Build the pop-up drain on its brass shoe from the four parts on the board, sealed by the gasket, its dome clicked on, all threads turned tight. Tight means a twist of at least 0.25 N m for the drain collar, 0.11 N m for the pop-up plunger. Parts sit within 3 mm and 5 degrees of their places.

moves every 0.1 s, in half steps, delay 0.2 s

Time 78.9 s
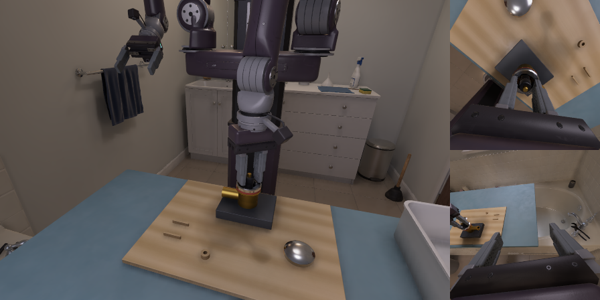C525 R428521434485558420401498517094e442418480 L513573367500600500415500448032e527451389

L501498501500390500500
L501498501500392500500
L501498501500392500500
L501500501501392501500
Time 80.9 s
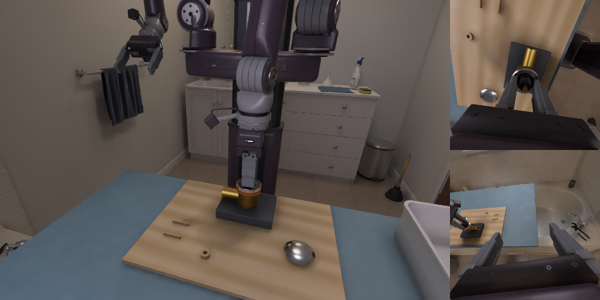C525 R428521434485558420401498517094e442418480 L513573367500600500502500600032e527451389

L503498503499398501500
L501498501500436500500
L501498501500476500481
hold
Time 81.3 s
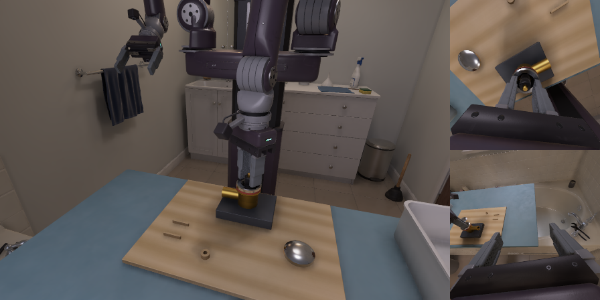C525 R428521434485558420401498517094e442418480 L513573367500600500433500574032e527451389

L501500501500510500500
L501500501500550500500
L501500501500588500500
L501500501500606500500
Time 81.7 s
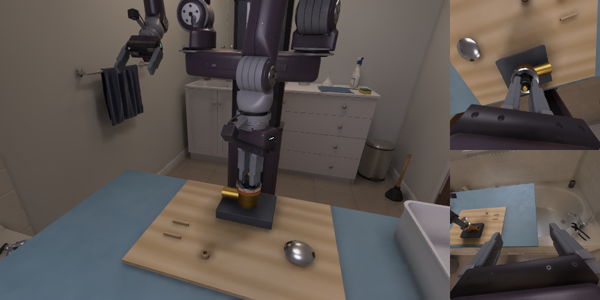C525 R428521434485558420401498517094e442418480 L513573367500600500435500576021e527451389

L501500501500608500500
L501500501500610500500
L501500501500610500500
L501500501500608500500
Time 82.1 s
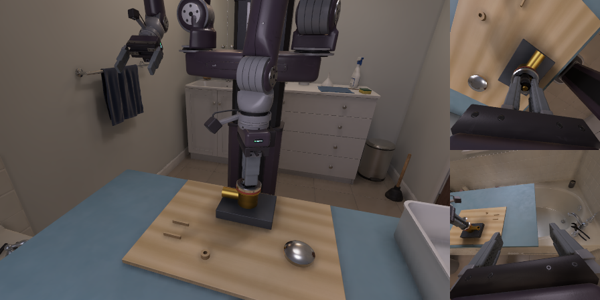C525 R428521434485558420401498517094e442418480 L513573367500600500508500600021e527451389

L501500501499606499500
L503500503499596499500
L503500503500582500500
L503500503500570500500
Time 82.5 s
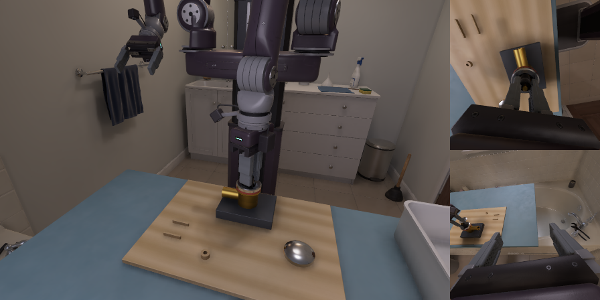C525 R428521434485558420401498517094e442418480 L513573367500600500572500570021e527451389

L503500503500558500500
L503500503500548500500
L503500503500538500500
L503500503500528500500
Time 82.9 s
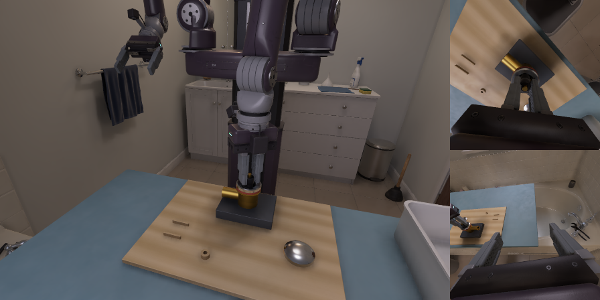C525 R428521434485558420401498517094e442418480 L513573367500600500598500519021e527451389

L503500503500520500500
L503498503500512500500
hold
hold
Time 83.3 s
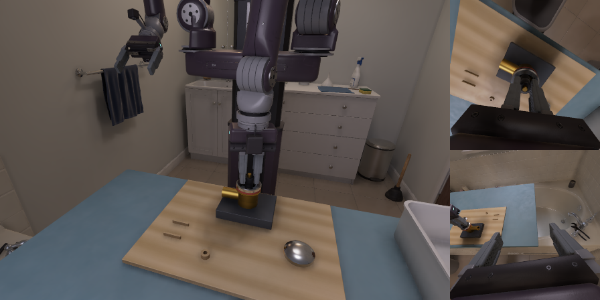C525 R428521434485558420401498517094e442418480 L513573367500600500600500500021e527451389

L504498501500502500511
hold
hold
L500488500
